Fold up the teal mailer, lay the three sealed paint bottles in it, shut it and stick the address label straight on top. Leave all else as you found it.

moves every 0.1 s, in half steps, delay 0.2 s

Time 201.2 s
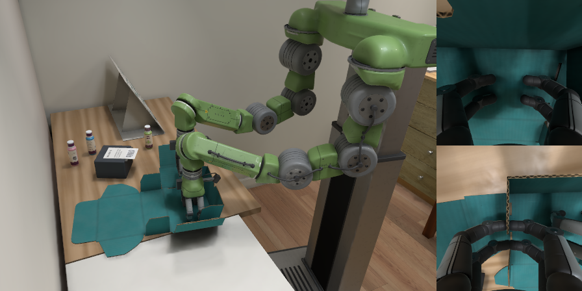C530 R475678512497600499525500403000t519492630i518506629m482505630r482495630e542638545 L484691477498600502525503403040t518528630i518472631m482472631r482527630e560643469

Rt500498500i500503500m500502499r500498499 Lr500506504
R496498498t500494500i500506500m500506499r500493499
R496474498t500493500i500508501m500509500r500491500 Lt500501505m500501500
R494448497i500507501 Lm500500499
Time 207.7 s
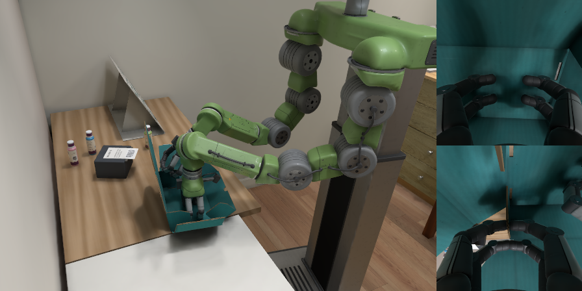C530 R460673508438577484526500403000t519493630i518507630m482505629r482495629e559656553 L484691477497600502525502403039t518527630i518472631m482472630r482528631e560643470

Lr500513507
hold
hold
L508502499t500502503
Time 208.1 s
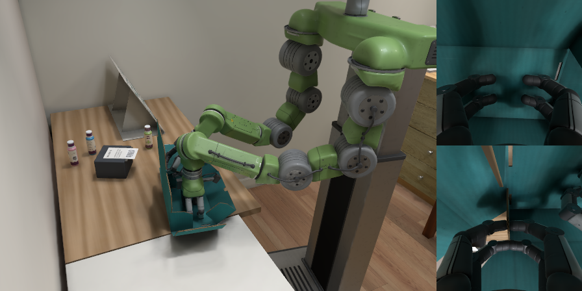C530 R461674508438577484526500403000t519493630i518507629m482505629r482495629e560657554 L484691477497600502525502403039t519527630i518472631m482472630r482528631e560643470

L512470499502500498500t499499501i500501501m500502500r500503504
L512446497499500510500t499492499i500508499m500508500r500493499
L514430497496500524500t500488498i500509498m500511500r500489495
L522432496489498539500t500491499m500505500r500491496
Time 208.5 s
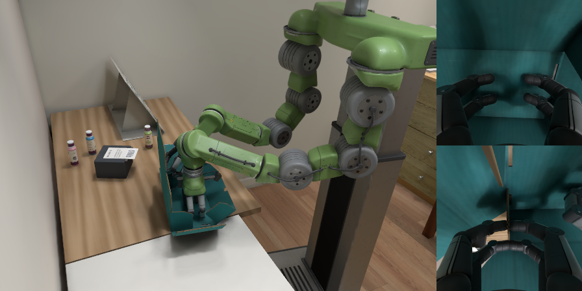C530 R461674508439577484526500403000t519492629i518507629m482505629r482495629e560657554 L485688477498600502525502403043t519529632i518469632m482472630r482535636e561642470

L529436495483498553500t500500499i500506499m500505500r500494498
L533442489481500559500t500502500i500505500r500494499
L536450483481500559500t500501500i500505500r500495499
L541464469483498561500t500498500r500495500
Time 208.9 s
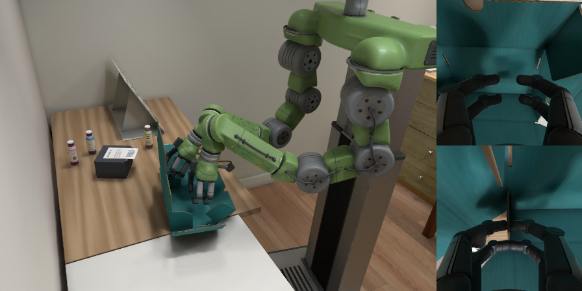C530 R461674508439578484526500403000t519492629i518507628m482505629r482495629e560657553 L489673476470595494525502403024t518518630i518478631m482481630r482523631e577646470

L548476458483498561500t500501500i500501500m500501500r500499500
L550484452483500561500t500495497i500509496m500509496r500491496
L546490452485500559500t500499500i500501500m500500501r500499500
L531504465490500543500t500496499i500505498m500504498r500495498
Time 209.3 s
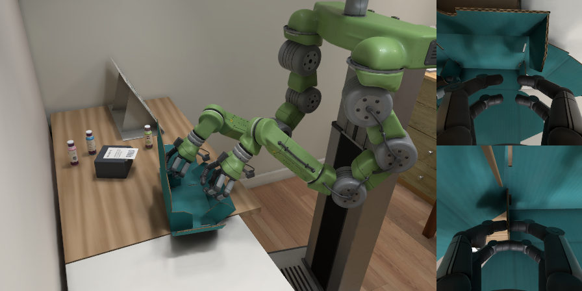C530 R461674508439578484526500403000t519492629i518507629m482505629r482495629e560657553 L499663467428567481525500403020t518520630i518483631m482483630r482518631e615657463

L514520479494500524500t500500502i500496502m500496502r500503502
L499534490497500510500m500497501
L492538497t500499501i500501502m500501502r500499502
L492526499t500494501i500504501m500504501r500496501
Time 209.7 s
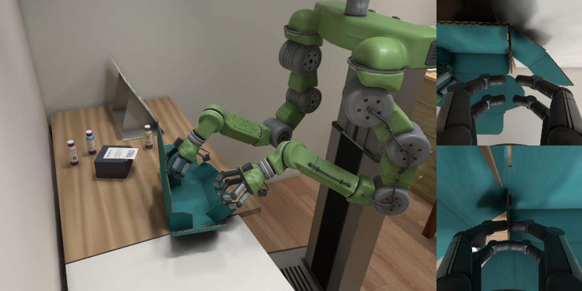C530 R461674508439577484525500403000t519492629i518507629m482505629r482495629e560657553 L504663461413545478524500403013t518516630i518487629m482487629r482514629e631656460

Lt500494500i500505500r500495500
Lt500495500i500506500m500505500r500495500
L498502502t500496500i500506500m500505500r500495500
Lt500497500i500505500m500505500r500495500
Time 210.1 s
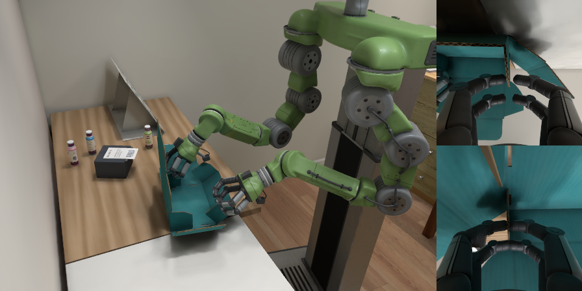C530 R461674508439577484525500403000t519492629i518507629m482505629r482495629e560657553 L504668460413544478525500403008t518512631i518488631m482488631r482513631e632657460

Lt500496500i500505500m500506500r500495500
Lt500499498i500504497m500504498r500496498
Lt500494494i500512491m500510492r500490492
Lt500489490i500519485m500517486r500483486
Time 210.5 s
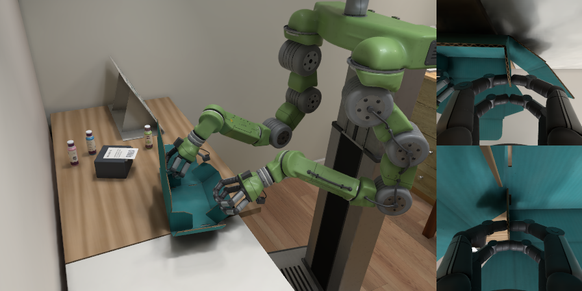C530 R461674508439577484525500403000t519492629i518507629m482505629r482495629e560657553 L504668460413544478525500403000t518509631i518493632m482493631r482507631e632657460

Lt500487491i500519486m500518486r500482486
Li500520486r500481487
hold
Lr500482488
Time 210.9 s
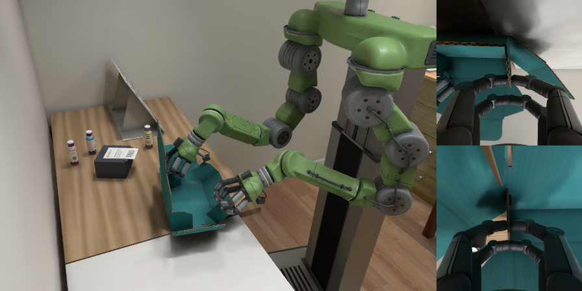C530 R461674508439577484525500403000t519492629i518507629m482505629r482495629e560657553 L504668460413544478525500403000t518508630i518494630m482495629r482506629e632657460

L496502500498500498500
L484502497501500486500
L472502496506500472500
L466508495507500466500
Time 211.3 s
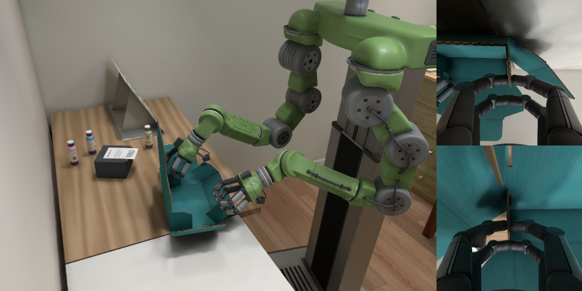C530 R461674508439577484525500403000t519492629i518507629m482505629r482495629e560657553 L502668460415547478525500403000t518508630i518493630m482495629r482505629e629657461

L466512495507500466500
L468518493509500465500
L469524491509500465500
L469528491507500464500
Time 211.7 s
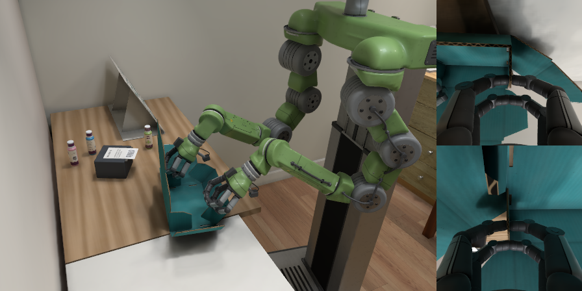C530 R461674508439577484525500403000t519492629i518507629m482505629r482495629e560657553 L497669459427565481525500403000t518508630i518494630m482495629r482505629e615658465

L471530491507500464500
L472534494507500463500
L475536492507500464500
L480538494507500470500
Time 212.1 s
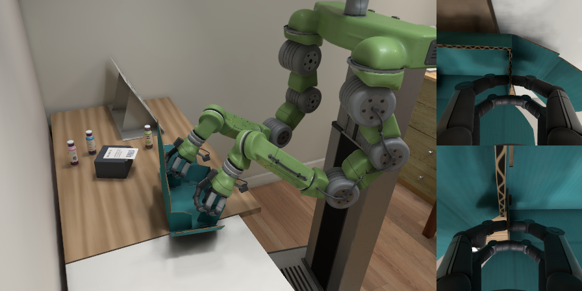C530 R461675508439577484525500403000t519492629i518507629m482505629r482495629e560657553 L491673458446583487525500403000t518508630i518494630m482495629r482505629e595656466

L486538495504500478500
L492538497
L496534498
L498532498500500498500
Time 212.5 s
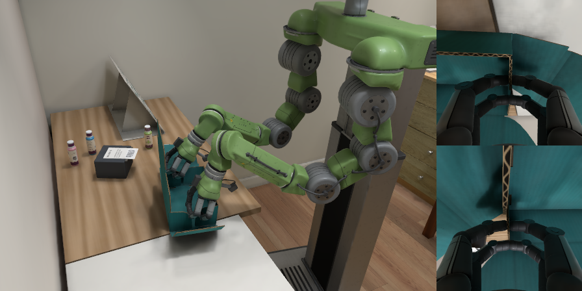C530 R461675508439578484526500403000t519492629i518507629m482505629r482495629e560657554 L487677457463593491524500403000t518508629i518494630m482495628r482505628e580652466

L498532498
hold
hold
R496510500500500500500t499513492m500481487r500519486
R496504498t500510494i500484491m500485491r500515490
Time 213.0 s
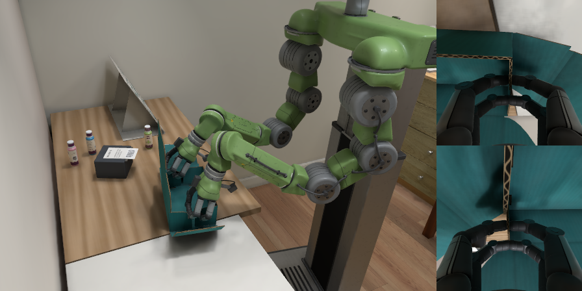C530 R461675508439577484526500403000t519492629i518507629m482505629r482495629e560657553 L487677457462592491525501403000t518508629i518494630m482495628r482505628e580652466

R496504498t500503498i500494497m500494497r500506497
Rt500499500i500500499m500501500r500500501
Rt500498500i500501500r500499500
Rt500498500i500502500m500502500r500498500
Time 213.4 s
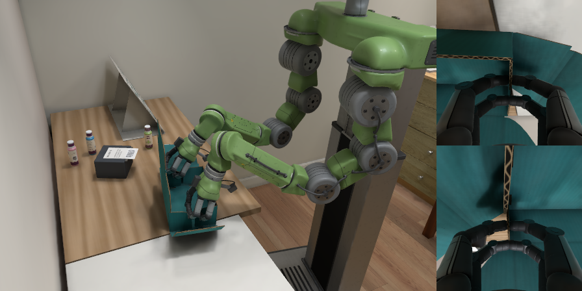C530 R462674508438577484526500403000t519492630i518507629m482506630r482495630e560657554 L487677457462592491525501403000t518508630i518494630m482495628r482505627e580652466

Rt500498499i500503500m500502499r500498499
Rt500494500i500506500m500506499r500493499
Rt500488500i500511500m500512500r500486500
Rt500491501i500510501m500511501r500486501
Rr500491501
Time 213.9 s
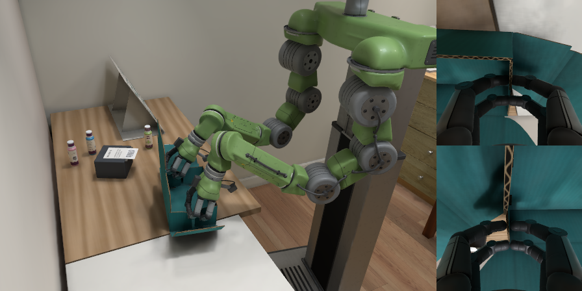C530 R461675508438577484526500403006t519488629i518510629m482509629r482492629e560657554 L487677457462592491525501403000t518508630i518494630m482495628r482505627e580652466

Rr500497501
hold
hold
Ri500501501
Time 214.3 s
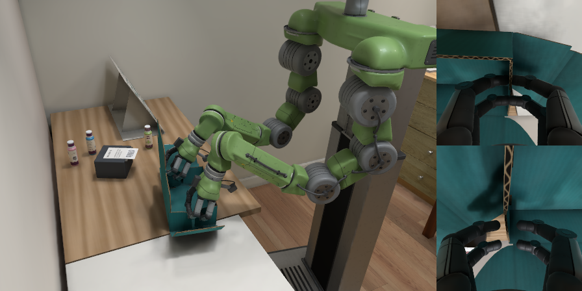C530 R461675508438577484526500403025t519479630i518520630m482520630r482479631e560657554 L487677457462592491525501403000t518508630i518494630m482495628r482505627e580652466

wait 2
R498496500
R506470503
R513442511500500496500
R513438531499498484500
R509450555501498466500
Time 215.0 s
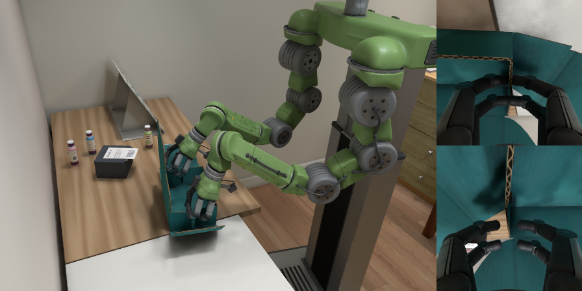C530 R463670509439577484526500403025t519479630i518520631m482520630r482479631e560656554 L487678457462592491525501403000t518508630i518494630m482495628r482505627e580652466

R503462577501496448500
R500470592499494440500
R493482600497496447500
R487496601496498459500e455426532 Le504508500
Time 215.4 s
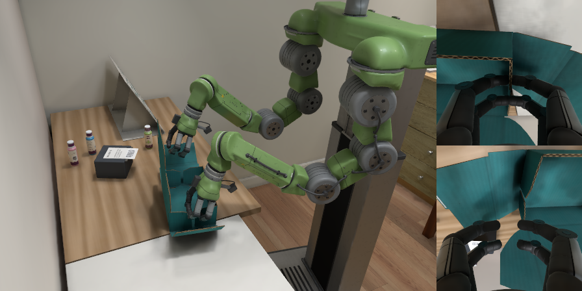C530 R466660522463591482527492404025t519479630i518520631m482520630r482479631e551647553 L487678457462592491525501403000t518508630i518494630m482495628r482505627e580652466

R483512601497498470500
R481528597498498476500
R480548585498500480500
R482560567498500482500
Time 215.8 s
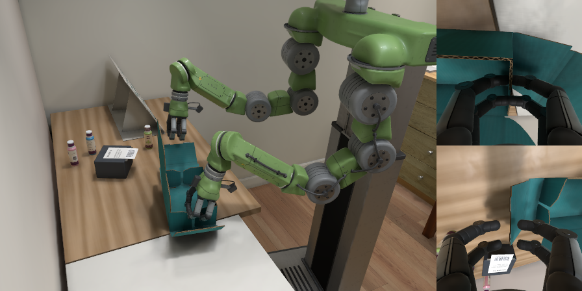C530 R464660544490597478525481405025t519479630i518520631m482520630r482479631e541632560 L486678457462592491525501403000t518508630i518494630m482495627r482505627e580652466

R492560527499500484500
R499550488499500488500
R506524458497500492500
R511500447492500495500
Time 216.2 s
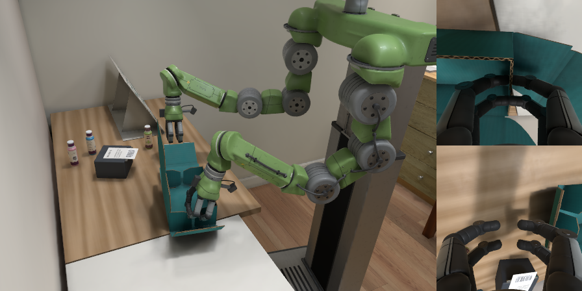C530 R462672555503597476523476406025t519479630i518520631m482520630r482479631e534631565 L486678457462592491524500403000t518508630i518494630m482495627r482505627e580652466

R513486441488500497500e509496489 Le502508500
R514484437484500497500
R512488435482500496500
R512494433482500494500
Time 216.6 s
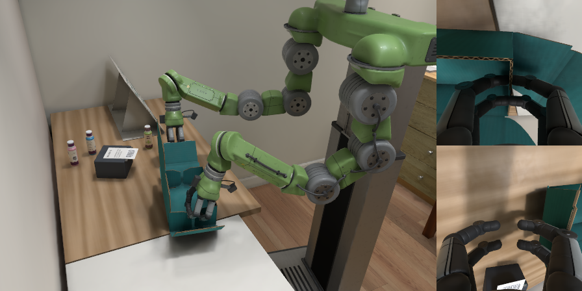C530 R465671544507595469522468408025t519479630i518520631m482520630r482479631e534632563 L486678457462592491524501403000t518508630i518494630m482494627r482505627e580652466

R514500431478500494500
R514502431476500494500
R514506435478500494500
R512506437480500494500
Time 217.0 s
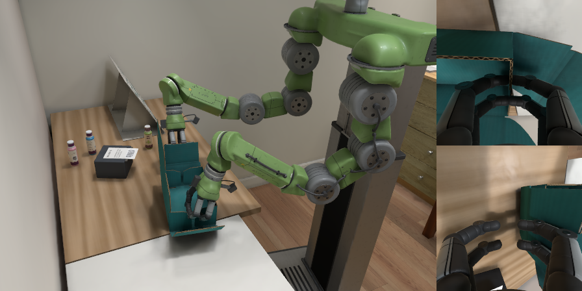C530 R469670529510589455521454414025t519479630i518520631m482520630r482479631e535635560 L486678457462592491524501403000t518508630i518494630m482494627r482505627e580652466

R511508443486500497500
R509508449
R508510457504500500500
R505510464512500503500i500501500m500501501
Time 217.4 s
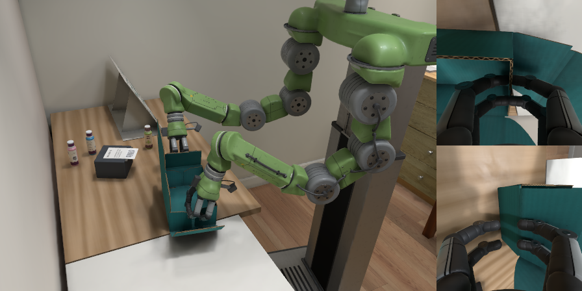C530 R472671516513582445519443420025t519479630i518520631m482520630r482479631e536641558 L486678457462592491524501403000t518508630i518494630m482494627r482505627e580652466

R504516472522500506500
R504520478530500507500i500505503m500504503
R504526482536500507500i500507505m500506505
R501530486538500507500i500508505m500507505
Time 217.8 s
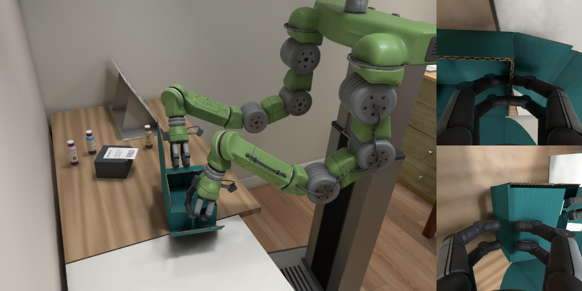C530 R473672511510588454521453414021t519479630i518516627m482516627r482479631e537642555 L486678458462592491524500403000t518508630i518494630m482495627r482505627e580652466

R499532492539502510500i500506504m500505504
R498528496539502512500i500503502
R498530500537500511500
R498530502533500513500t500501500i500500499m500499499
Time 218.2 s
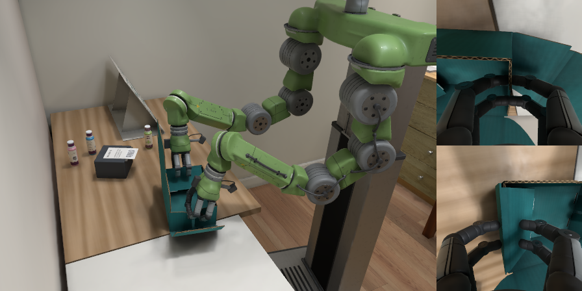C530 R473677508504598479523479405029t519479630i518524632m482524632r482479631e538640549 L486678457462592491525501403000t518508630i518494630m482494627r482505627e580652466

R498526504523500508500t500504499i500492496m500492496r500506497
R498520504510500503500
R495516506m500493497r500505498
R495514506t500502499m500495498r500503499
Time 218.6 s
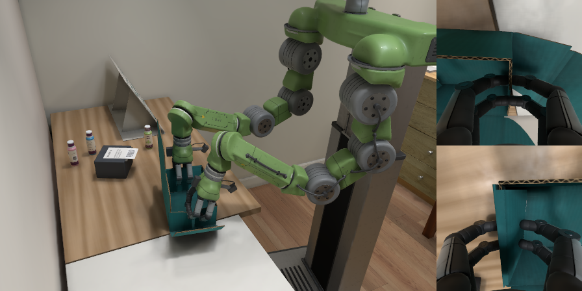C530 R473682509497600499523500403025t519481630i518522630m482522631r482482630e541640544 L486678457462592491525501403000t518508630i518494630m482494627r482505627e580652466

R495516506t500502499i500495498m500495498r500503499
R495520506t500502499m500494498r500504499
R495522508t500502499i500494498
R495526508i500493499m500493499r500506499
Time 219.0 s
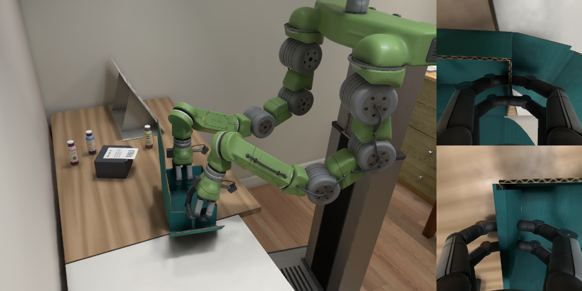C530 R473684510496600499523500403020t519484629i518519628m482519628r482484628e541641545 L486678457462592491525501403000t518508630i518494630m482494627r482505627e580652466

R495528508t500503499i500492498m500492498r500506498
R495530508i500491498m500491498r500507498
R497532510t500504499i500490497m500490497r500508497
R497534510i500489497m500489497
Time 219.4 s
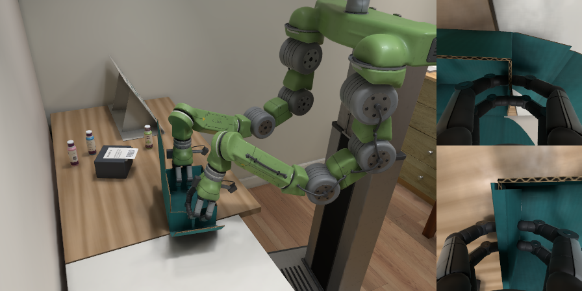C530 R473685509495600498523499403020t519484628i518520628m482520628r482484628e541642545 L487678457462592491525501403000t518508630i518494630m482494627r482505627e579652466

R497538510t500505499i500488497m500488497r500509497
R497540510m500487497r500510497
R497540510t500506498i500487497m500487496r500511496
hold
Rt500507497i500486496m500485495r500512495
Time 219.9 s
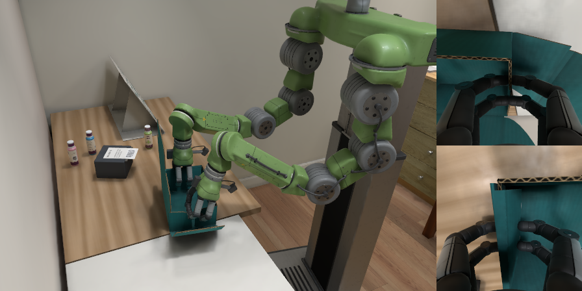C530 R473685509495600497523499403020t519484628i518520627m482520627r482484627e541642545 L487678457462592491525501403000t518508630i518494630m482494627r482505627e579652466

R497540510
Rt500508497i500484496m500484495r500514495
hold
R497542510t500509497i500483495m500482494r500515494
Rt500510496i500482494m500482493r500516493
R497544510
Rt500511495i500481493m500480492r500517492
R497546510
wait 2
R497538510
R497530510
R497522510
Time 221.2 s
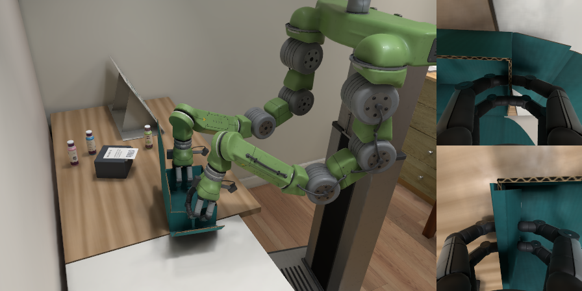C530 R473685509495600497523499403020t519484628i518520626m482520627r482484627e541643545 L487678457462592491525501403000t518508630i518494630m482495628r482505627e579652466

R497516510
R497510508
R497504508
R497504508i500480491r500517491
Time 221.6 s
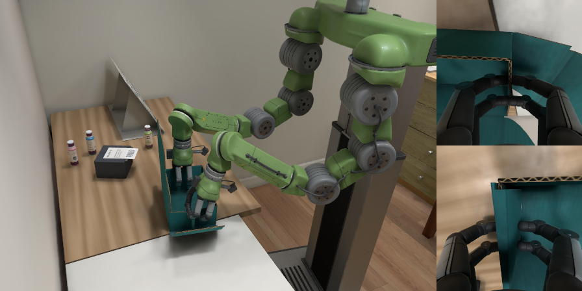C530 R473685509496600498523499403020t519485629i518520627m482520627r482484628e541642545 L487678457462592491525501403000t518508630i518494630m482494627r482505627e579652466

R497504508
hold
Ri500479489m500479489r500517489
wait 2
R495504508492500497500t500513492i500475486m500475486r500521486
R495502508482500496500t500513491i500475485m500474485r500522485
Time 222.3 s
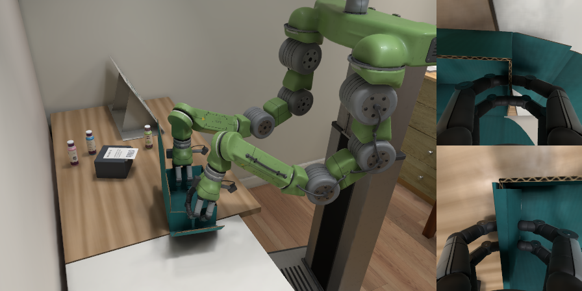C530 R473684510496600498523499403019t519485629i518520629m482520629r482485629e541642545 L486678457462592491525501403000t518508630i518494630m482494627r482505627e580652466

R495502508480498494500i500475484m500474484
R495500506478498494500t499512492i500477485m500476485r500520486
R498498500476500494500t499512494i500481490m500481489r500520489
R498496500476500494500t499512495
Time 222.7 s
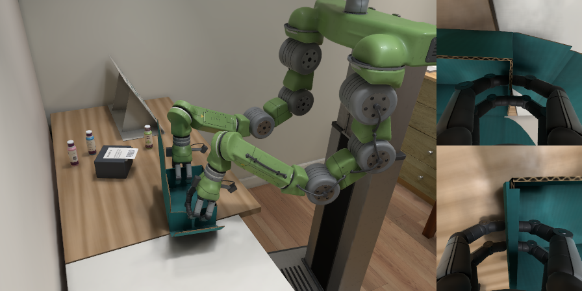C530 R473685511499599488523489403006t519489626i518512626m482512626r482490626e541643547 L486678457462592491525501403000t518508630i518494630m482495627r482505627e580652466

R498496498476498494500i500481489m500480488
R498496498478498496500t500512493i500480485m500479485
R498498498484500497500i500479484r500520487
hold
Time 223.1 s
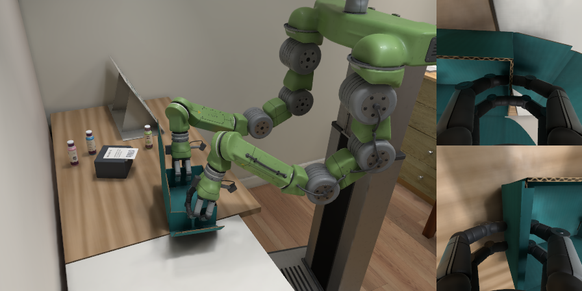C530 R473684510503596472523472407007t518490628i518512629m482512629r482490627e541645551 L486678457462592491524501403000t518508630i518494630m482494627r482505627e580652466

Rm500478483r500519488
hold
hold
R498500496510500503500
R498502496524500506500
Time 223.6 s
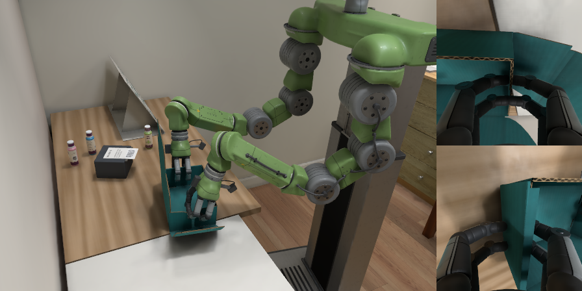C530 R473684510504594467522467408007t518490627i518513629m482513629r482490627e541646552 L486678457462592491524501403000t518508630i518494630m482494627r482505627e580652466

R498504496528500506500t500511494i500478483m500478482
R498506496528500506500
R498504496530500507500
R498506498528500506500i500480485m500480485
